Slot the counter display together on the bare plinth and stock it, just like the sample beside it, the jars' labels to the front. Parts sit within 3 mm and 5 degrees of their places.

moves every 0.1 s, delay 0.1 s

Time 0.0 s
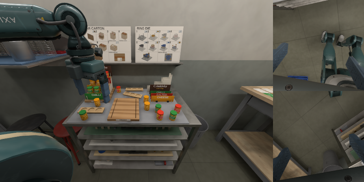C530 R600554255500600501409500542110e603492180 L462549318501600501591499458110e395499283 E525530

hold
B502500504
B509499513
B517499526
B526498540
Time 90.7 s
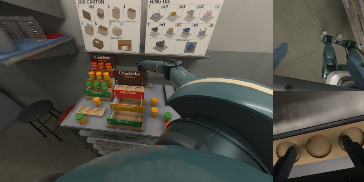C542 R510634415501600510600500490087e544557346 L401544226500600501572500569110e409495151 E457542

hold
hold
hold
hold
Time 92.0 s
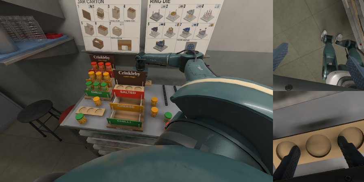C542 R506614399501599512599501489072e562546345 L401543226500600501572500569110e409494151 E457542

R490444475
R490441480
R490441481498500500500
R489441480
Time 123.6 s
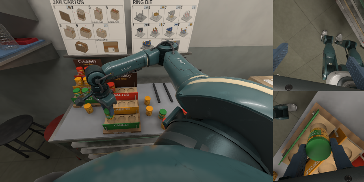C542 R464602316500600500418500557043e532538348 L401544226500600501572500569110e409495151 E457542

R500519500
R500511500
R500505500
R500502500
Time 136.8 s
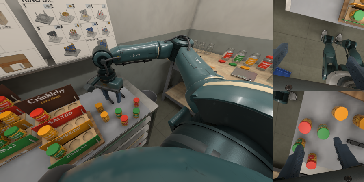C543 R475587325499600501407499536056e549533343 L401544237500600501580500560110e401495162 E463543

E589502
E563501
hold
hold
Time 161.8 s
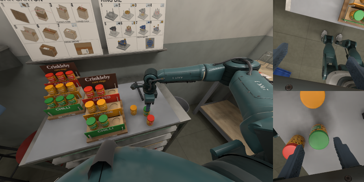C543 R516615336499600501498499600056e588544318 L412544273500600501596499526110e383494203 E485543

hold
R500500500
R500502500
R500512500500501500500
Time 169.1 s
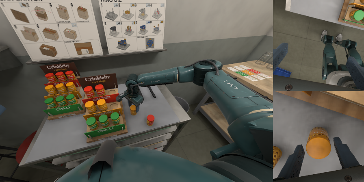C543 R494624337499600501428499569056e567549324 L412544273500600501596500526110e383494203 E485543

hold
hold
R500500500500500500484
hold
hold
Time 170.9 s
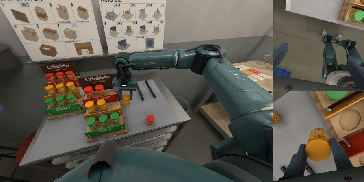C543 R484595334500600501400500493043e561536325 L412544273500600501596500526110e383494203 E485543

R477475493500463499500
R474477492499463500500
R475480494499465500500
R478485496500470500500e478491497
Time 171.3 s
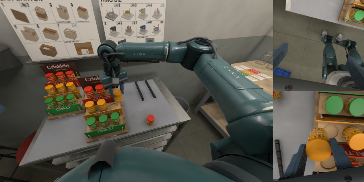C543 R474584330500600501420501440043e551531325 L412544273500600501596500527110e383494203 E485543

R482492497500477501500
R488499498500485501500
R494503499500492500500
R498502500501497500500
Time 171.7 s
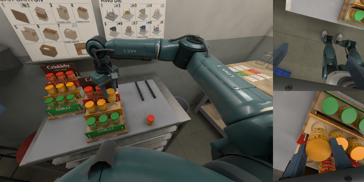C543 R467582329500600501442501419043e543530324 L412544273500600501596500527110e383494204 E485543

hold
hold
hold
R500515501500501500500
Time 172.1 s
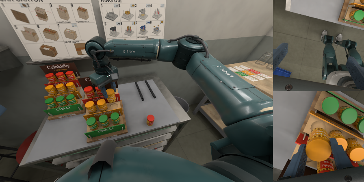C543 R467582329500600502443501418043e542530324 L412544273500600501596500526110e383494204 E485543

R500530501500502500500
R500533500499502500500
R501527500500502500500
R501519500
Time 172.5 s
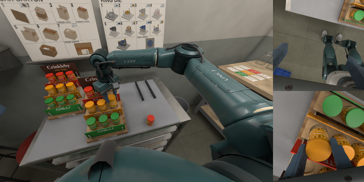C543 R467594329500600501441501419043e542535324 L412544273500600501596500526110e383494203 E485543

R500512500
R500506500
hold
hold
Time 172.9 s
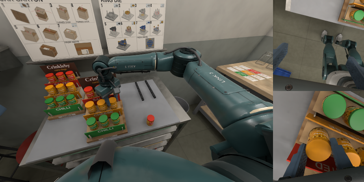C543 R467598329500600501440501420043e542538324 L412544273500600501596500527110e383495204 E485543

R500500500500500500510
R500500500500500500508
hold
hold
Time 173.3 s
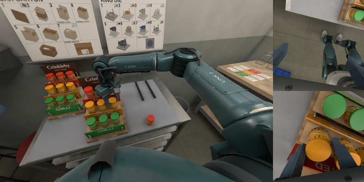C543 R467598329500600501440501420051e542538324 L412544273500600501596500526110e383495203 E485543

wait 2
R500494500
R499484500
R503479499500501500500
R509482496499504500500
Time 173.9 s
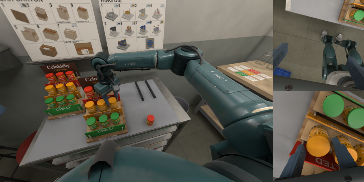C543 R467594329500600502440501420051e542536324 L412544273500600501596500527110e383495203 E485543

R520491492499509500500
R533500489500514500500
R542509489500518500500
R545518490500521500500
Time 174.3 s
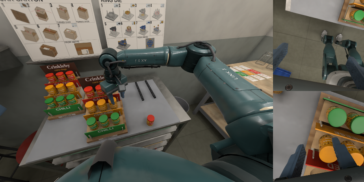C543 R478591326499600501428500431051e552534325 L412544273500600501596499526110e383495203 E485543

R545524492500522500500
R544526493499521500500
R544527493499521500500e540510491
R544527493500521500500e539509488
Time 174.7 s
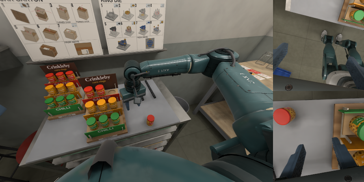C543 R498602322499600501409499458051e571538323 L412544273500600501596499526110e383495203 E485543

R542526494500521500500e538509486
R538524495500519500500
R531519496500515500500
R523514497500511499500
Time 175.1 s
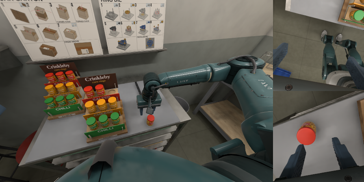C543 R515612320498600501401499487051e589542317 L412543273500600501596499527110e383494203 E485543

R514509498500507499500
R505504499
R501501500
hold
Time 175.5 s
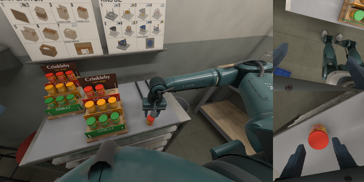C543 R521615319499600501400499496051e595544314 L412544273500600501596499526110e383494203 E485543

hold
R500512501500499500505
R500523501500498500500
R500524500
R500517500
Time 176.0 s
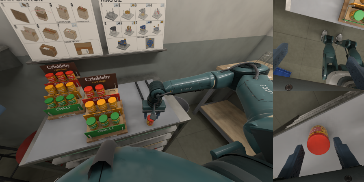C543 R521622319499600501400499494056e594546314 L412544273500600501596500526110e383494203 E485543

R500509500
hold
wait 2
R500500500500500500484
hold
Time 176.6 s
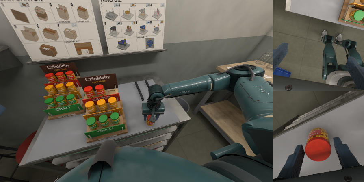C543 R520625319499600501400499494056e593549314 L412544273500600501596500526110e383494203 E485543

hold
hold
hold
hold
R498492501500500500496
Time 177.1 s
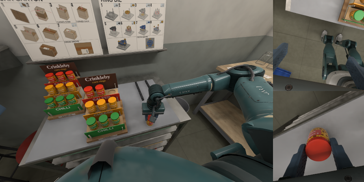C543 R520625319499600501400499494043e593549314 L412544273500600501596500526110e383494203 E485543

R495479503500501500500
R485466507500504500500
R473459512500507500500
R464456516500509500500
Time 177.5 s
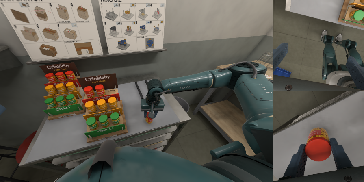C543 R517617321499600501400499497043e592545316 L412543273500600501596500526110e383494204 E485543

R460456518500510500500e464478515
R459457519500510500500
R459459519500510500500
R458460519500511500500
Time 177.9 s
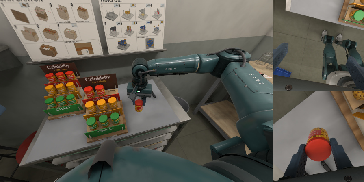C543 R501598328500600501401500511043e576537322 L412544273500600501596500526110e383494204 E485543

R457460520500511500500
R456463521500510500500
R455467522500510501500
R457473522501510501500
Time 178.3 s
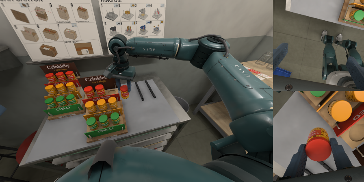C543 R482580337501600500404500528043e556529324 L412544273500600501596500527110e383494204 E485543

R461479521501509500500
R470487517501507500500
R481497511501504501500
R491502507
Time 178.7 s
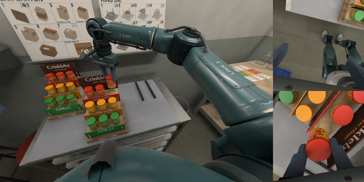C543 R465571345501600500408500540043e536525321 L412544273500600501596500526110e384494204 E485543

hold
hold
hold
R501516500
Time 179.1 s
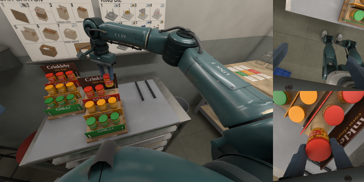C543 R462571347500600501409499541043e533525321 L412544273500600501596500526110e383494203 E485543

R501531500500500499500
R501533500
R500527500
R501519500
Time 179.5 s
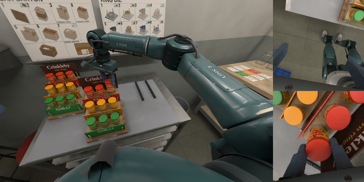C543 R462581347500600501409500541043e533530322 L412544273500600501596500527110e383494203 E485543

R500512500
R500506500
hold
R500501500
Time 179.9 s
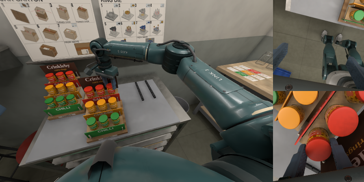C543 R462587347500600501409500541043e534533322 L412544273500600501596500527110e383494203 E485543

hold
hold
R500501500500500500510
R500501500500500500508
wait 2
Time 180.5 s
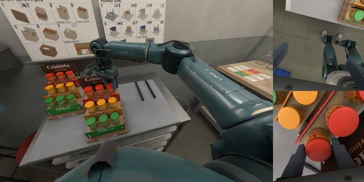C543 R462587347500600501409500541051e534533322 L412544273500600501596500526110e383494204 E485543

hold
hold
R500493500
R500481500
R498473496
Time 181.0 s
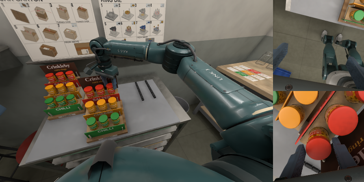C543 R462585347500600501409500541051e534533322 L412544273500600501596500526110e383494203 E485543

R496470488
R497476487
R499489493
R500498499
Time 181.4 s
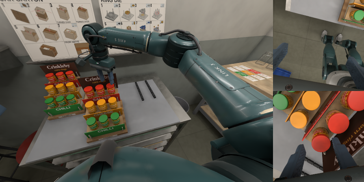C543 R461574343500600502409500541051e533527321 L412544273500600501596500526110e383494204 E485543

hold
hold
R494485480500500500540
R488470462500500500540
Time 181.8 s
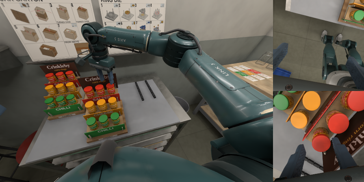C543 R461573342500600501409500542051e533526321 L412544273500600501596500526110e383494203 E485543

R488469461500500500540
R491477469500500500540e494483493
R495488483500500500540
hold
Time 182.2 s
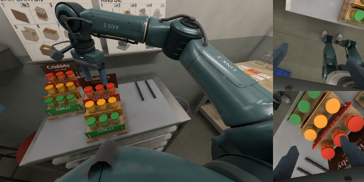C543 R457561327500600502409499542083e531519318 L412544273500600501596499527110e383494204 E485543

hold
hold
hold
hold
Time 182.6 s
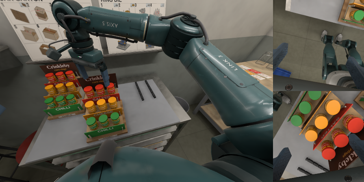C543 R456561326500600502409500542110e531518318 L412543273500600501596500526110e383494203 E485543

hold
hold
hold
hold
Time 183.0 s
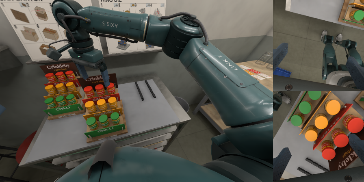C543 R456561326500600502409500542110e531518318 L412543273500600501596500526110e383494203 E485543

hold
hold
hold
hold
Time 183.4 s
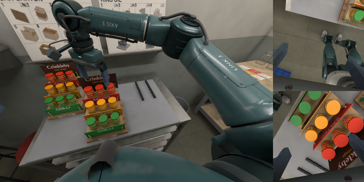C543 R456561326500600502409500542110e531518318 L412544273500600501596500526110e383494203 E485543

done
